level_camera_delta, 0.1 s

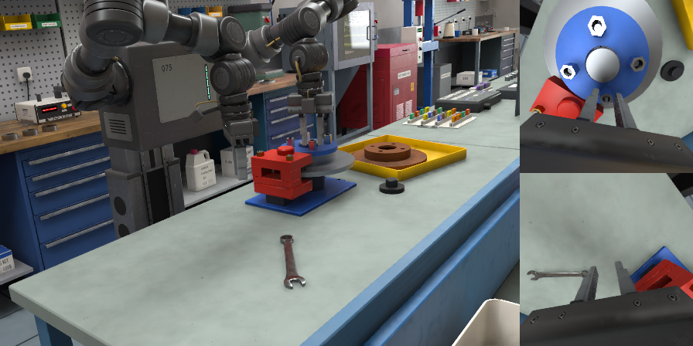R -65 318 1087, 0 100 0, -22 0 98, 32. L 113 307 1291, 0 100 0, 97 0 -25, 28. Base. Camera 459, -2 29 96, 100 7 0

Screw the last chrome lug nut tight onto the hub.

R500500500 L500501500500466500500 B500500500
